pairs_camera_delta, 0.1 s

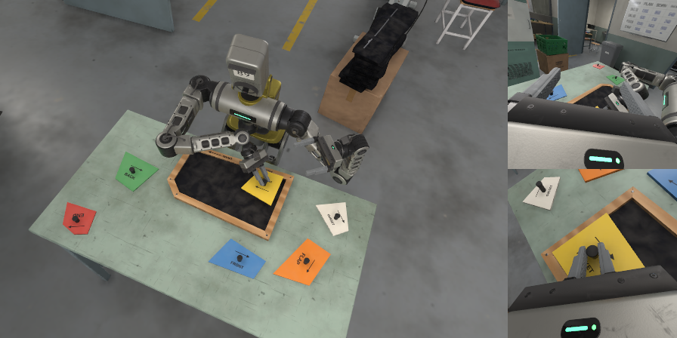R 43 49 1400, 44 85 30, -76 53 -39, 21. L 171 -37 1172, -96 24 -14, -28 -81 51, 110. Base. Camera 1293, 7 -52 -85

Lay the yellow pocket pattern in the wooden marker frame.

R: position x=+12 y=+6 z=+21 rotation rx=+0.1 ry=+0.0 rz=-0.4 grip=-21 | L: position x=-1 y=+0 z=+0 | base forward=+0 left=+0 turn_left=+0.0
